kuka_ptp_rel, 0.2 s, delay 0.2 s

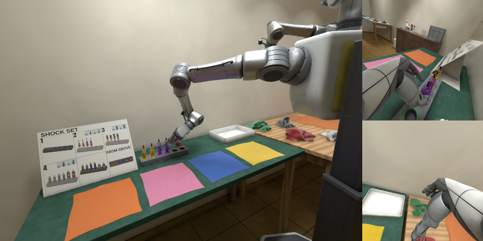R joints 106 41 -66 98 -104 94 -101, 562 31 498, 0 0 -100, 100 0 0, 104, tips 9 -10 133, 25 112 135, 7 113 135, -11 113 131. L joints 58 77 -99 86 -121 96 34, 405 673 111, 20 73 -65, 96 -29 -3, 27, tips 14 -21 134, 16 -81 135, 7 -47 80, -10 -44 71. Torso joints 795. Base. Camera -537 626 482, 97 -4 -25, -6 -100 -6

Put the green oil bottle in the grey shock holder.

R: PTP_REL {A1 -0.01, A2 -0.01, A3 -0.01, A4 -0.05, A5 -0.01, A6 -0.02, A7 -0.04}
L: PTP_REL {A1 1.24, A2 -0.69, A3 0.56, A4 0.78, A5 0.76, A6 2.11, A7 0.33}
L: GRIP(29.2)
